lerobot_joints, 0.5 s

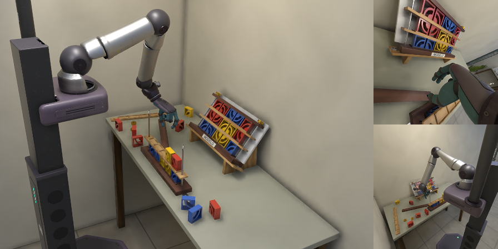R joints 5 70 30 105 76 -65 -30, 489 42 134, -5 -10 -99, 62 -78 5, 35, tips 15 22 124, 23 71 126, 6 72 125, -10 40 66, -21 40 60. Torso joints 888. Base. Camera -370 -1332 960, 51 73 -45, 83 -56 4
{"j1.pos": 4.9, "j2.pos": 70.2, "j3.pos": 30.3, "j4.pos": 105.1, "j5.pos": 76.2, "j6.pos": -64.7, "j7.pos": -29.6, "grip.pos": 36, "thumb_x.pos": 15.2, "thumb_y.pos": 22.2, "thumb_z.pos": 124.5, "index_x.pos": 23.5, "index_y.pos": 71.5, "index_z.pos": 125.7, "middle_x.pos": 6.4, "middle_y.pos": 72.0, "middle_z.pos": 125.5, "ring_x.pos": -9.9, "ring_y.pos": 40.4, "ring_z.pos": 66.2, "little_x.pos": -21.1, "little_y.pos": 39.5, "little_z.pos": 59.6, "t1.pos": 887.9, "forward.pos": 0.0, "left.pos": 0.0, "turn_left.pos": 0.0}

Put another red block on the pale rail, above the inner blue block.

{"j1.pos": 5.1, "j2.pos": 70.1, "j3.pos": 30.3, "j4.pos": 105.2, "j5.pos": 76.0, "j6.pos": -64.5, "j7.pos": -29.5, "grip.pos": 36, "thumb_x.pos": 15.4, "thumb_y.pos": 22.3, "thumb_z.pos": 124.5, "index_x.pos": 23.5, "index_y.pos": 71.5, "index_z.pos": 125.7, "middle_x.pos": 6.3, "middle_y.pos": 72.2, "middle_z.pos": 125.4, "ring_x.pos": -9.9, "ring_y.pos": 40.4, "ring_z.pos": 66.2, "little_x.pos": -20.8, "little_y.pos": 39.5, "little_z.pos": 59.7, "t1.pos": 887.9, "forward.pos": 2.1, "left.pos": 108.6, "turn_left.pos": 0.1}
